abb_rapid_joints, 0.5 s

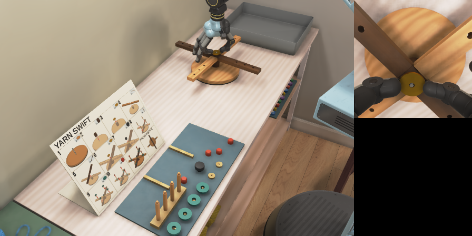R joints 4 52 4 90 -11 38 -50, 804 -37 107, 1 -6 -100, 54 84 -5, 30, tips 0 -29 158, 30 94 176, 0 24 159, -30 95 176. Torso joints 581. Base. Camera -171 1125 1006, 55 -52 -65, -69 -73 -1
MoveAbsJ [4.5,51.8,4.3,89.6,-11.2,38.5,-50.2], vmax, fine, tool0;
g_MoveTo 29.6;
Set_thumb [0.0,-28.8,158.5];
Set_index [30.3,94.2,176.5];
Set_middle [0.0,24.1,159.0];
Set_ring [-30.3,94.8,176.0];
Set_torso [580.5];
Set_base [0.0,0.0,0.0];

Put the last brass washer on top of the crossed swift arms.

MoveAbsJ [4.4,52.5,4.2,89.5,-11.3,37.9,-50.1], vmax, fine, tool0;
g_MoveTo 14.7;
Set_thumb [0.0,-27.8,157.5];
Set_index [30.3,94.9,176.6];
Set_middle [0.0,22.2,158.0];
Set_ring [-30.3,94.7,176.0];
